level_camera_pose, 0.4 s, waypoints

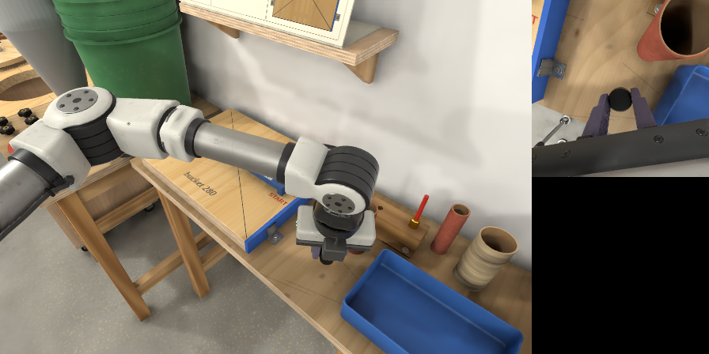R 95 479 318, 3 98 20, 99 -1 -13, 30. Base. Camera 534, -2 68 73, 100 3 0
R524620330503598520599499487030 B500500500

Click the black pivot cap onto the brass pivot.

R502609361503598520599500487001
